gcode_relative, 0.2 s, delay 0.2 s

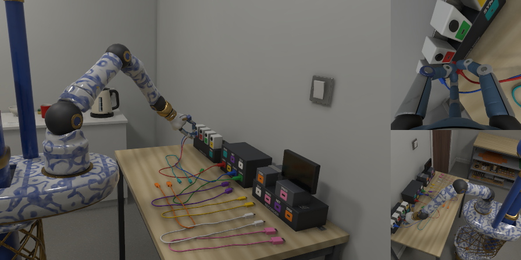R 650 330 96, 74 -2 -68, -68 2 -74, 4, tips 0 -6 143, 12 2 145, -12 2 145. Base. Camera 59 -1051 547, 38 88 -27, 92 -39 4

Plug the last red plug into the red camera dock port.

G91 G1 X5.0 Y0.5 Z-2.0 A-0.1 B0.8 C0.5 S0.0
